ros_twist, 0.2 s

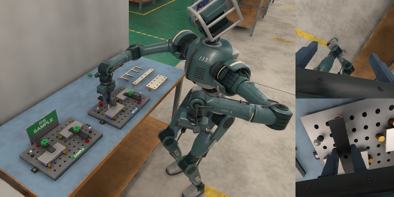R 568 -190 87, 0 0 -100, -85 -53 0, 26. L 373 349 195, 0 0 -100, 72 -70 0, 110. Base. Camera 895 896 941, -39 -70 -60, -89 45 5

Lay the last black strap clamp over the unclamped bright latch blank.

right_twist: {linear: {x: -0.001, y: -0.001, z: -0.024}, angular: {x: 0.00, y: 0.00, z: 0.00}}
right_gripper: {position: 0.001}
left_twist: {linear: {x: 0.000, y: 0.000, z: 0.000}, angular: {x: 0.00, y: 0.00, z: 0.00}}
left_gripper: {position: 0.110}
cmd_vel: {linear: {x: 0.000, y: 0.000}, angular: {z: 0.00}}
